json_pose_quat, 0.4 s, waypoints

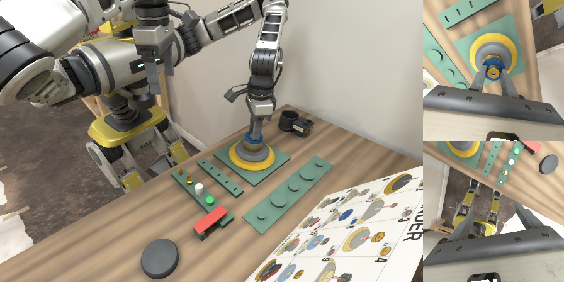R 230 -52 1071, 0 0 -100, 50 -87 0, 92. L 394 131 886, 0 0 -100, -69 73 0, 32. Base. Camera 639 -371 1289, -50 60 -63, 78 63 -1
{"right": {"position": [0.230, -0.052, 1.071], "rotation": [0.001, -0.966, -0.257, 0.001], "gripper": 0.092}, "left": {"position": [0.394, 0.131, 0.886], "rotation": [0.000, 0.369, -0.929, -0.001], "gripper": 0.032}, "base": [0.000, 0.000, 0.000]}

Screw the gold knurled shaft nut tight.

{"right": {"position": [0.229, -0.052, 1.072]}, "left": {"rotation": [0.001, 0.709, -0.705, -0.001]}}
